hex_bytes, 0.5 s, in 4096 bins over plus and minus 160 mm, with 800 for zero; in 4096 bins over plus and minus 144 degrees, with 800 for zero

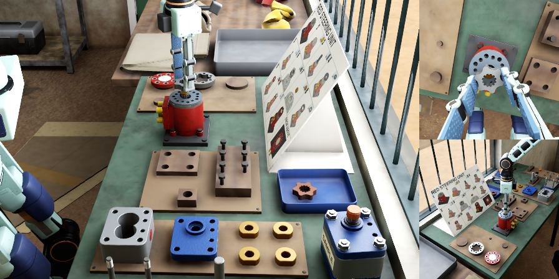R -74 554 1156, 0 100 1, 46 1 -89, 44. Base. Camera 1527, -1 53 85, 100 2 0

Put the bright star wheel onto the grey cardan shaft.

8077FD88C800800803C34800800800
